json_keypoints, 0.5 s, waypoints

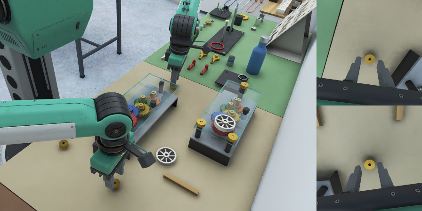R 596 -283 41, 0 1 -100, 12 -99 -1, 35. L 515 168 43, 0 0 -100, 26 -97 0, 35. Base. Camera 843 -570 605, -35 67 -65, 85 52 9
{"right": {"points": [596.3, -284.0, 160.5, 592.7, -256.2, 40.7, 599.3, -310.4, 40.4]}, "left": {"points": [515.7, 167.9, 163.5, 522.4, 141.2, 43.5, 508.1, 194.0, 43.4]}, "base": [0.0, 0.0, 0.000]}

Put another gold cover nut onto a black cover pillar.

{"right": {"points": [596.7, -284.5, 135.4, 593.0, -256.7, 15.6, 599.6, -310.8, 15.2]}, "left": {"points": [515.1, 165.6, 134.9, 521.9, 138.9, 14.9, 507.6, 191.7, 14.8]}}
